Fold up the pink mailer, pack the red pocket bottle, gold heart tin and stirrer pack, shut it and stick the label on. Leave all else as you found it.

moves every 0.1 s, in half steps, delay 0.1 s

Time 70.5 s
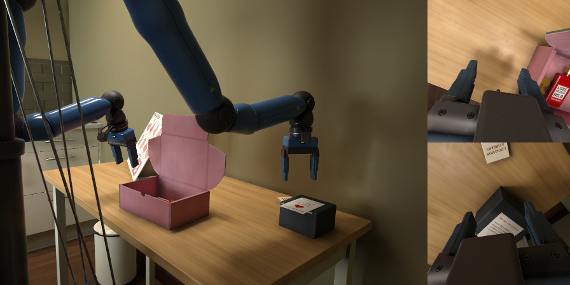C509 R571567494503600498599497510079e504514448 L427569534514596523585500448067e362530467

B523498524
B518498518
B511499512
B505499505
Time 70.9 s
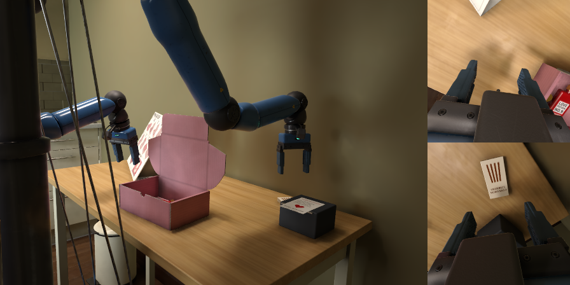C509 R572567516504600498598497517079e508514464 L425569545512596524589500455067e365530472

hold
hold
hold
hold
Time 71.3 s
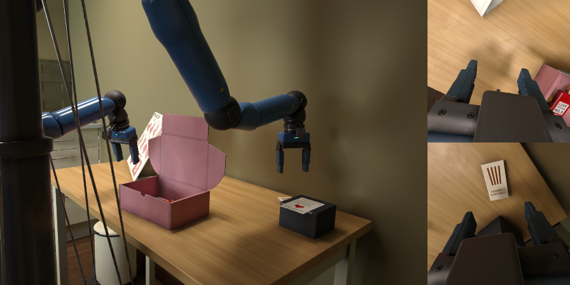C509 R571566516504600498598497518079e509514466 L425569544512596525589500455067e366530472

hold
hold
hold
hold
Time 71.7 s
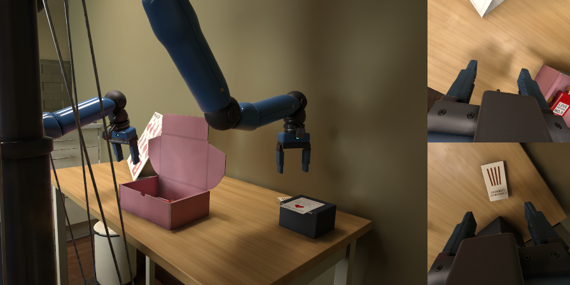C509 R572567517504600498598497518079e509514466 L425569545512596524589500455067e366530473

R499532503501500502500
R498566508502500503500
R500580510503500505500
R501576512502500503500
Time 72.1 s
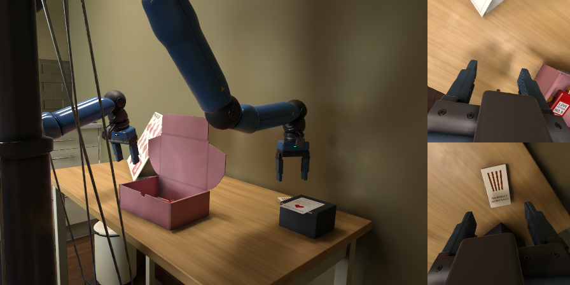C509 R571576518502600499598498518079e509514467 L425569545512596525589500455067e366530473

R500576510501500502500
R498572511
R498558508
R499542506
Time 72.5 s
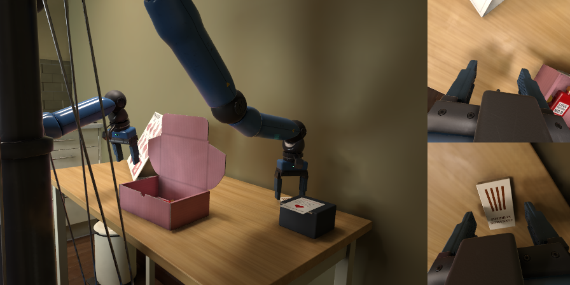C509 R571593520500600500598500518079e513510470 L425569545512596525589500455067e366530473

R499524503
hold
hold
R499498498500500500466
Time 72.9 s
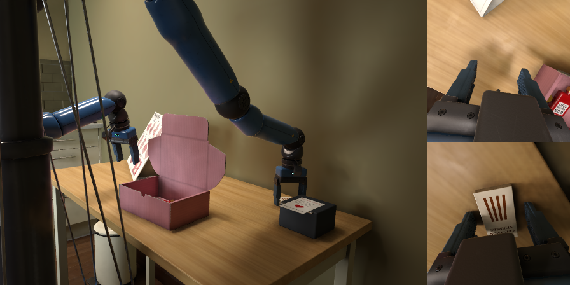C509 R571597521500600500598500518079e515507473 L425569545512596524589500455067e366530473

hold
hold
hold
hold
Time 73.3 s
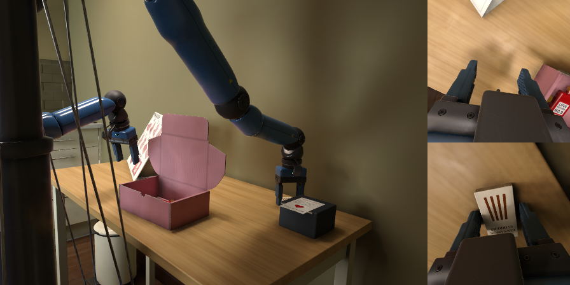C509 R571597521500600500598500518057e515507472 L425569545512596525589500455067e366530473

hold
R500496500
R500484500
R500468500
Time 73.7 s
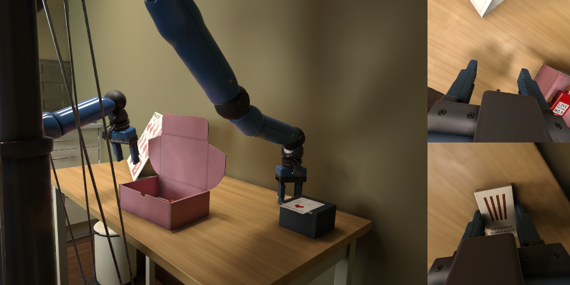C509 R571596521500600500598500518048e515508472 L425569545512596524589500455067e366530473

R500446500
R500430500
R500424500
R499424498
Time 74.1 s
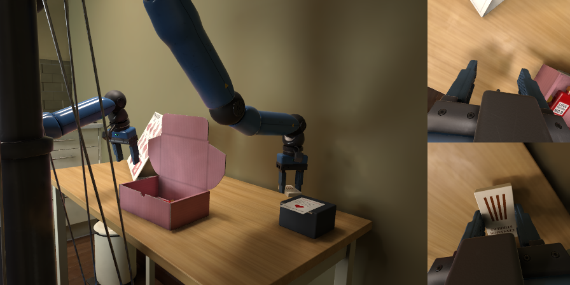C509 R571584521501600500598499518048e512511469 L425569545512596524589500455067e366530473

R500424500
R500430500
R500458500
hold
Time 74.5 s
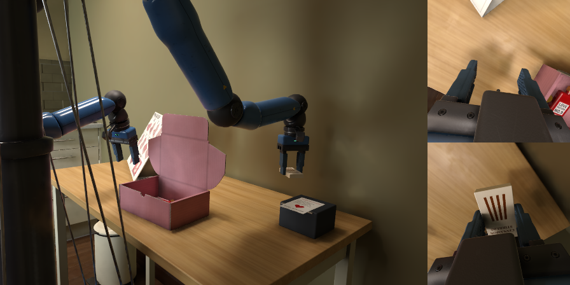C509 R571568521501600500598499518048e511512468 L425569545512596524589500455067e366530473

hold
R500498500
hold
B499500499
B491501492
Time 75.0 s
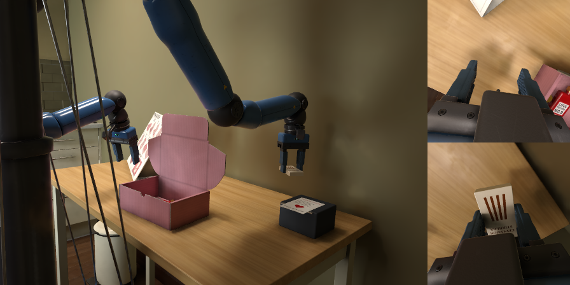C509 R571568521500600500598500518048e511512469 L425569545512596524589500455067e366530473

B477503478
B462506463
B452509453
B446510448
